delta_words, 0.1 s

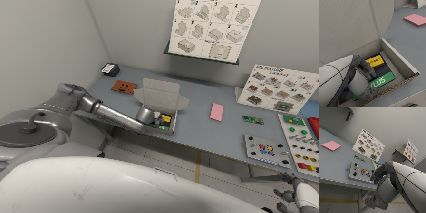R 524 599 3, 17 97 20, 64 -26 72, 49, tips 13 19 134, 25 84 135, 6 83 135, -12 84 132. L -3 710 337, 16 95 -28, -23 -24 -94, 31, tips 15 -26 134, 25 -74 136, 6 -73 134, -11 -72 130. Base. Head 16 55. Camera 1543, 0 82 57, 100 0 0

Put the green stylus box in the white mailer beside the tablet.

R away 1t500499500i500500500r500500500 L up 16 away 1 tipaway 0 open 6t500501500i500499500m500490503r499489502 B500500500
